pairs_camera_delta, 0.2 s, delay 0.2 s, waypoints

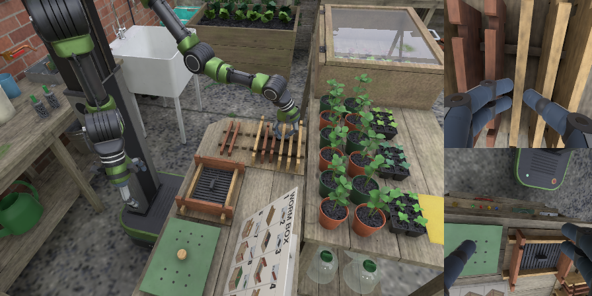R -262 115 815, 14 49 86, -3 -87 49, 100, tips 0 -59 146, 12 58 147, -12 58 147. L 264 -56 1133, 0 69 72, 97 19 -17, 11, tips 0 15 145, 12 -14 146, -12 -14 146. Base. Camera 864, -4 -70 -71

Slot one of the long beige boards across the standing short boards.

R: position x=-1 y=+0 z=-1 rotation rx=-0.6 ry=+0.7 rz=-0.1 grip=+1 thumb thumb_x=+0 thumb_y=+0 thumb_z=+0 index index_x=+0 index_y=+0 index_z=+0 middle middle_x=+0 middle_y=+0 middle_z=+0 | L: position x=+1 y=+8 z=+8 grip=+5 thumb thumb_x=+0 thumb_y=+3 thumb_z=+1 index index_x=+0 index_y=-2 index_z=+1 middle middle_x=+0 middle_y=-2 middle_z=+1 | base forward=+0 left=+0 turn_left=+0.0
